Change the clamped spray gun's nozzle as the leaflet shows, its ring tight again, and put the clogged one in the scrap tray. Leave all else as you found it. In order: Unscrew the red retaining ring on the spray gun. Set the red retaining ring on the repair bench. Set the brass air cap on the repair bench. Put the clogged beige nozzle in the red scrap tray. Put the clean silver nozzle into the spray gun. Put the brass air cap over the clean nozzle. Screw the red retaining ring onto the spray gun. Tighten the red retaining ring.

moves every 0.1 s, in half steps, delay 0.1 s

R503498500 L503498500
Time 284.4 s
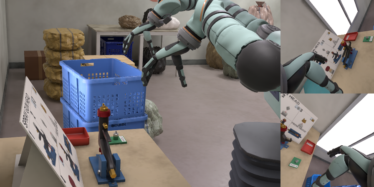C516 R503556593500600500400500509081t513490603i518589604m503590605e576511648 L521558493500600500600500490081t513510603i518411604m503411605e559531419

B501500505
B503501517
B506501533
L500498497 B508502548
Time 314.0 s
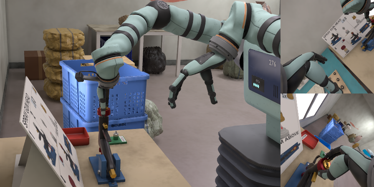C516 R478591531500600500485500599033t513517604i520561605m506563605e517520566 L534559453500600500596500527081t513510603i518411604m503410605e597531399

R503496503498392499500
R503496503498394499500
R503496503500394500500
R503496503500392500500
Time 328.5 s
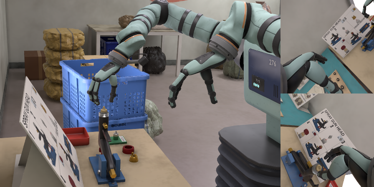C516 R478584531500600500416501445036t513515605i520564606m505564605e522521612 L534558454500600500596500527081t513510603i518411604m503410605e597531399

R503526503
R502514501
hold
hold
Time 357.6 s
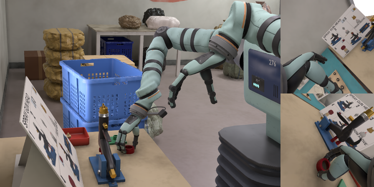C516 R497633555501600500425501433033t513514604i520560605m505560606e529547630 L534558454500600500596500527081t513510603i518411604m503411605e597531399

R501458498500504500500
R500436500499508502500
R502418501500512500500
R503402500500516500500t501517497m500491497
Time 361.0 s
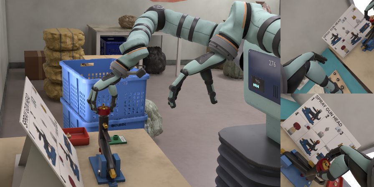C516 R478591531500600500405500468033t513514604i520560605m505559605e519527608 L534558454500600500596500527081t513510603i518411604m503410605e597531399

hold
R502500501500546500500
R502500501500590500500
R501500498500606500500
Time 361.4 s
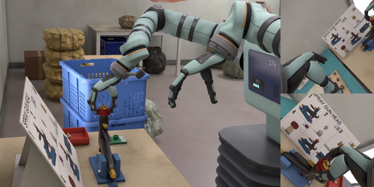C516 R478591531501600500402501482033t512514604i520560605m505559605e518526605 L534558454500600500596500527081t513510603i518411604m503410605e597531399

R501500498502608501500
R502500501502608501500
R502498501502608501500t505522495i499492498
R501498498501608498500
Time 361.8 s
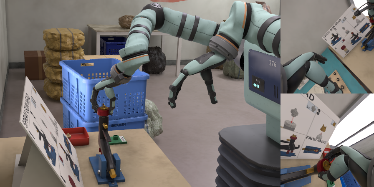C516 R478591531500600499419501558033t510514604i520559605m505559605e514524587 L534559454500600500596500527081t513510603i518411604m503410605e596531399

R501500498500608500500
R501500498502608501500
R500500500502608501500
R498500499500608500500
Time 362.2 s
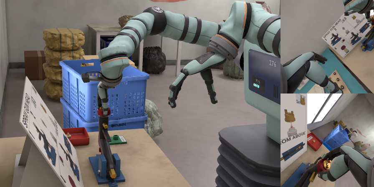C516 R478591531500600500488500599033t510515604i520560605m505560605e515527570 L534558454500600500596500527081t513510603i518411604m503410605e597531399

R498500499500606500500t506520496i499490498m500487496
R500500500500606500500
R500500500499608502500t506518496i499488497m499485495
R499500502499608502500
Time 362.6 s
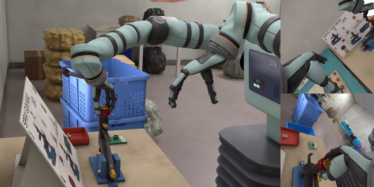C516 R478591531500600500564500577033t512517604i520562605m505562606e516534560 L534558454500600500596500527081t513510603i518411604m503411605e597531399

R499500502500608500500
R500502503500608500500
R499502504500606500500t500517496i498486497e485536596
R499502504499608502500
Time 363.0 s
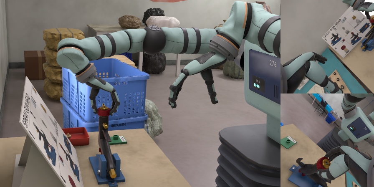C516 R478592530500600501600500505032t516517604i521562605m504560605e513542567 L534558453500600500596500527081t513510603i518411604m503410605e597531399

R499502504499608502500
R499500504497608500500
R499500504497610500500t498519495m501488496
R499500504497610500500
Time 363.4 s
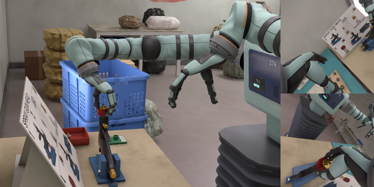C516 R478592530500600502573501432032t516515605i521561605m504559605e513553591 L534558454500600500596500527081t513510603i518411604m503410605e597531398

R499500504496602502500t499515497i498492498m501491497
R499498504496566502500t501506499i499498499m499497499
R499498504497520500500t501500500i500501500m499500500
R500500503498462499500t502499500i500501500m499501500
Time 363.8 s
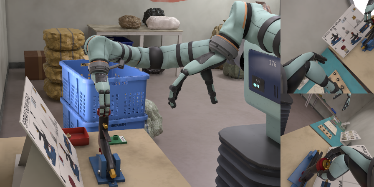C516 R478592530500600501513501401033t514515604i520561605m505560605e518564606 L534558454500600500596500527081t513510603i518411604m503411605e597531399

R502500501500414500500t501498500i500501500m499501500
R502498501500394500500t500497500i500502500m500502500
R504498501500392500500t499494500i500505500m500506500
R504496501500392500500t498494500i500508500m501510500
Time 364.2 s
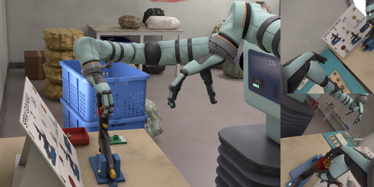C516 R478592531500600500568500427039t516513604i521565605m504563605e513552591 L534559454500600500596500527081t513510603i518411604m503410605e597531399

R504494501500392500500m501510499
R504494501500392503500t498498500i499503500m501505500
R504494501500390503500m501501500
R504494501502390501500
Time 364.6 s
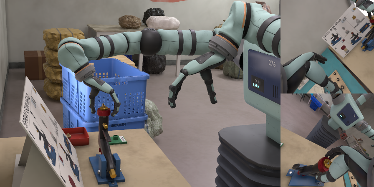C516 R478592531500600499600499490052t514508604i520572605m505573605e512542572 L534558454500600500596500527081t513510603i518411604m503410605e597531399

R504494501503392503500m500499500
R505498504503390503500m500499500
R505500507502390501500
R506498505500392500500e500464521
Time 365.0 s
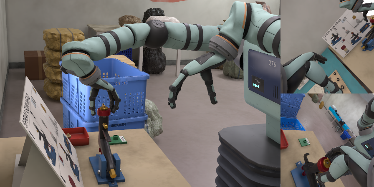C516 R478592530500600500574500567052t513507604i520571605m505572605e516534559 L534559453500600500596500527081t513510603i518411604m503410605e597531399

R505498504500392500500e498466533
R503498503502392501500
R502496501500394500500
R502496501500394500500
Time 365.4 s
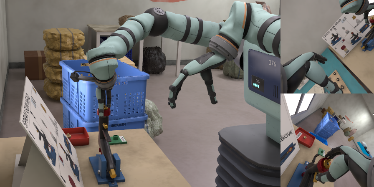C516 R478592531500600500500500600051t513507604i520571605m505571605e516525566 L534559454500600500596500527081t513510603i518411604m503410605e597531399

R502498501500394500500e499480565
R502498504498392499500
R502496504498392499500t500503500i500497500m500497500
R503496503498394499500t500505500i500495500m500495500
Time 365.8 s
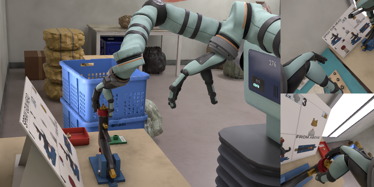C516 R478592531500600501426500567051t513507604i520571605m505571605e516519581 L534559453500600500596500527081t513510603i518411604m503410605e597531399

R502498501497394500500i500495500m500495500
R500498503497394500500t500505500i500495500m500495500
R502498504498402499500t499504500i500495500m500495500
R499498504498442499500t499504500i500495500m500495500
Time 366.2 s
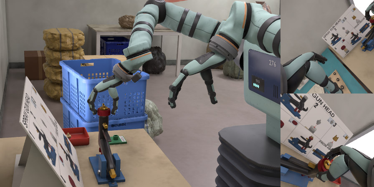C516 R478592530500600501400500490042t513512604i520566605m505566605e518520600 L534559454500600500596500527081t513510603i518411604m503410605e597531399

R499498504t500504500i500495500m500499500
R500498500498504499500t500499500i501500500
R503498500498514499500t500507499i500497500m500497499
R502498501500550500500t501516497i499494499m500492498
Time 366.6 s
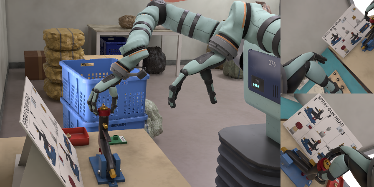C516 R478592531500600501406501466037t513514605i520562605m505564605e519521606 L534559454500600500596500527081t513510603i518411604m503410605e597531399

R502498501500588500500t502521495i499490498m500490497
R500496500500604500500
R500496500502608501500t502520495i499489498m500489497
R502496501502610501500
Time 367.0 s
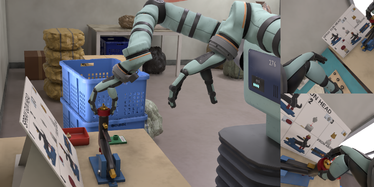C516 R478592531501600499402501521033t512516604i521561605m505562605e517519594 L534558454500600500596500527081t513510603i518411604m503410605e597531399

R502496501502610501500t503521495
R502496501502610501500e496524417
R502496501502608501500
R502498501500608500500
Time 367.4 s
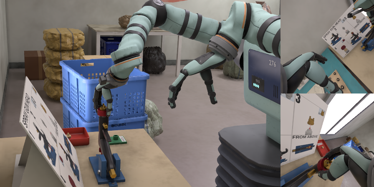C516 R478592531500600500449501586033t511516604i521561605m506562605e515521576 L534559453500600500596500527081t513510603i518411604m503410605e597531399

R502496501500608500500
R502496501502608501500t505521495
R502498501502608501500
R503496500499608502500
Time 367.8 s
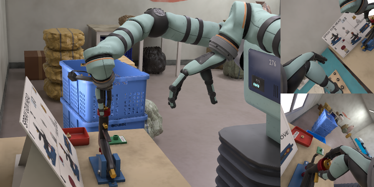C516 R478592531500600500528500596033t511516604i521561606m506562605e516528563 L534559454500600500596500527081t513510603i518411604m503410605e597531399

R502498501499608502500
R502498501500608500500t504520495i497488497
R503498503500610500500
R503500503500608500500e482542572
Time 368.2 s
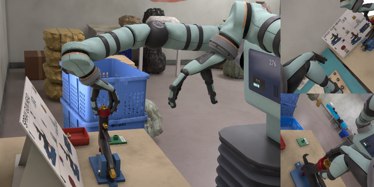C516 R478592530500600500589500545033t513517604i521562606m506563606e515537560 L534558454500600500596500527081t513510603i518411604m503410605e597531399

R503500503500608500500
R503500503500608500500
R503498503497608500500
R503498503497610500500
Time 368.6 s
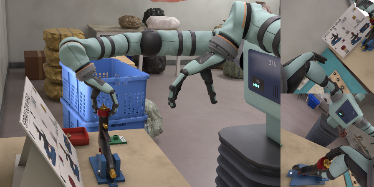C516 R478592530499600502594501466033t515517605i520562605m506561605e512546580 L534558454500600500596500527081t513510603i518411604m503410605e597531399

R503498503497612500500t500521494
R503498503497610500500
R502496501496602499500t500516496i499492498m500493498e531562564
R502496501496564499500t501506499i500497499m500497499
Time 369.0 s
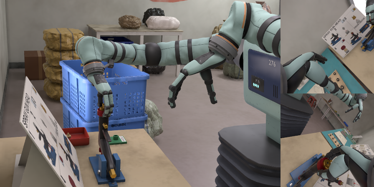C516 R478592531499600502538502408033t514516605i520562605m505561605e516561602 L534559454500600500596500527081t513510603i518411604m503410605e597531398

R502496501497526500500t501500500i500501500m500501500
Rt501499500i500502500m500501500
Rt501498500i499502500m500502500
Rt501498500i500502500m500502500
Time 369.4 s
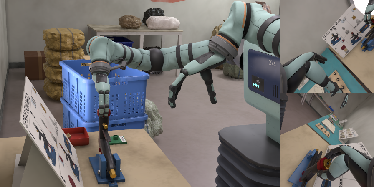C516 R478592531500600500510500400037t514514605i520564605m505563605e519566607 L534559454500600500596500527081t513510603i518411604m503410605e597531399

Rt501495500i500505500m500505500
Rt499493500i500507500m500507500
Rt498495500
R504498501
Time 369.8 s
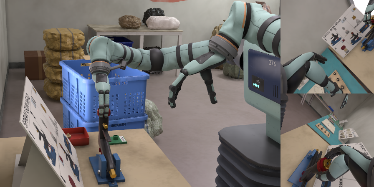C516 R478592531500600500510500400047t515509605i520569605m505569605e519566607 L534558454500600500596500527081t513510603i518411604m503410605e597531399

hold
hold
R502498501
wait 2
R503498500500456500500
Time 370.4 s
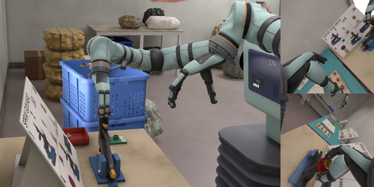C516 R478592531500600500510500400051t513508605i520571605m506571605e519566607 L534559454500600500596500527081t513510603i518411604m503410605e597531399

R504498501501408498500
R502496501501394498500
R501496498500392500500
R504496498500390500500
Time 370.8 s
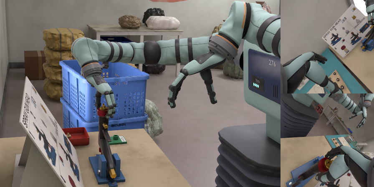C516 R478593531500600500568500427051t513508605i520571605m505571605e514557597 L534559454500600500596500528081t513510603i518411604m503410605e597531399

R504494501500390500500
R504492501502392501500
R503492500502394501500
R503494500502392501500
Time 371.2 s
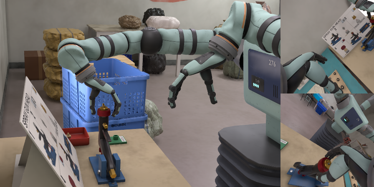C516 R478593531500600499600500501051t513508605i520571605m505571605e512543573 L534559454500600500596500528081t513510603i518411604m503411605e597530399

R504494501502392504500
R505496504503392503500
R503498505503392500500
R503498505502392501500e501464517
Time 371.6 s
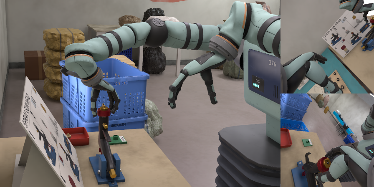C516 R478592530500600500567500575051t513508605i520571605m505571605e516534560 L534559453500600500596500527081t513510603i518411604m503410605e597531399

R505496504500392500500
R503496503500392500500
R503498503500392500500
R503496503500394500500e498474560
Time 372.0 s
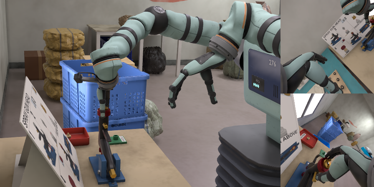C516 R478592531500600500478500598051t513508605i520571605m505571605e516523569 L534559453500600500596500527081t513510603i518411604m503410605e597531399

R502496501499394502500
R500498503500394500500
R503498503498394499500t500504500i500497500m500497500
R503498503498394499500t500506500i500495500m500495500
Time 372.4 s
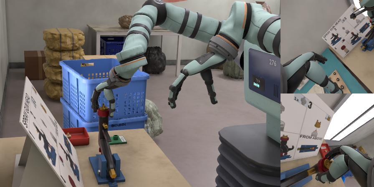C516 R478592531500600501419500559051t513508605i520571605m505571605e516519581 L534559454500600500596500527081t513510603i518411604m503410605e597530399

R502498504498394499500m500495500e509512593
R500496503498394499500t500505500i500495500m500495500
R500496503497402500500t500504500i500495500m500495500
R499498504497442500500t499504500i500495500m500495500
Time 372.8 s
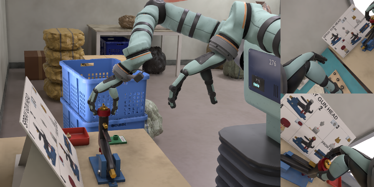C516 R478592530500600501402500481039t513514605i520566605m505565605e518520600 L534559454500600500596500527081t513510603i518411604m503410605e597531399

R500498503t499504500i500495500m500499500
R502498501498502499500t500504499i500499500m500498499
R502498501500514500500t501511498i500495499m500495498
R502498501500550500500t502519495i499492498m500491497
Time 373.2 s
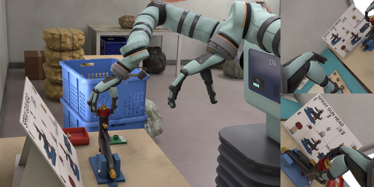C516 R478592531500600500406500467036t513515605i520563605m505563605e519522607 L534559454500600500596500527081t513510603i518411604m503410605e597531399

R502498501498588499500t502520495i499491498m500491497
R502498501500604500500t502520495i499489498m499489497
R500498500502608501500
R500496500502610501500t502520495m499490498
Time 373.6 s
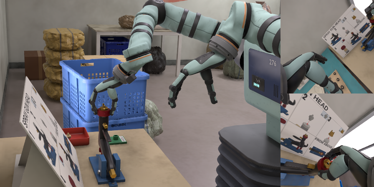C516 R478592531501600499405501530033t513517604i520562605m505562605e517520594 L534558454500600500596500527081t513510603i518411604m503410605e597531399

R502496501500610500500
R503498503500608500500
R503498503502608501500
R503498503502610501500
